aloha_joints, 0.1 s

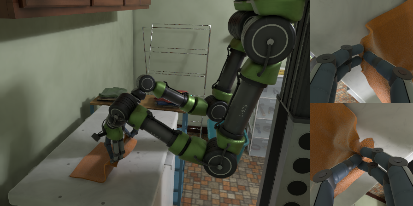R joints -19 9 109 14 -80 161, 528 -35 953, 0 0 -100, -75 -66 0, 0, tips 0 -8 145, 12 7 147, -12 -1 144. L joints -2 6 113 22 -85 149, 535 164 954, 0 1 -100, 79 -61 0, 1, tips 0 12 145, 12 -5 147, -12 -6 147. Torso joints 672. Base. Camera 225 953 1496, 18 -92 -36, -98 -20 2
[-0.039, 0.110, 1.966, 0.377, -1.480, 2.607, 0.00, 0.000, 0.012, 0.145, 0.012, -0.005, 0.147, -0.012, -0.006, 0.147, -0.338, 0.158, 1.902, 0.245, -1.400, 2.804, 0.00, 0.000, -0.008, 0.145, 0.012, 0.007, 0.147, -0.012, -0.001, 0.144, 0.672, 0.000, 0.000, 0.000]

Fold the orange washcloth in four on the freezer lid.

[-0.042, 0.194, 1.886, 0.376, -1.506, 2.621, 0.00, 0.000, -0.004, 0.138, 0.012, 0.007, 0.140, -0.012, 0.009, 0.140, -0.315, 0.229, 1.835, 0.262, -1.433, 2.787, 0.00, 0.000, 0.006, 0.138, 0.012, -0.007, 0.141, -0.012, -0.008, 0.140, 0.672, 0.000, 0.000, 0.000]
